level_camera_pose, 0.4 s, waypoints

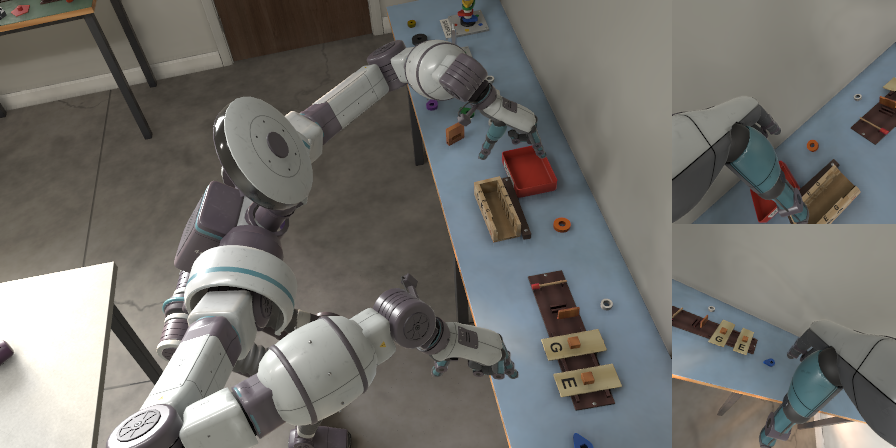R 71 1220 635, 0 100 0, 99 0 -12, 83, tips 21 -14 152, 22 125 154, 8 55 93. L 236 1256 1228, 0 100 0, -99 0 12, 83, tips 21 14 152, 22 -126 154, 8 -55 93. Base. Camera 1510, -12 76 64, 99 16 0
R518805409500600500599500488083t500500500i500500500m500500500 L559814557500600500401500512083t500500500i500500500m500500500 B500500500

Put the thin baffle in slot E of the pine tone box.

R519805409500600500599500488083i500504498 L560815558500600500401500512083i500496498 B479495464
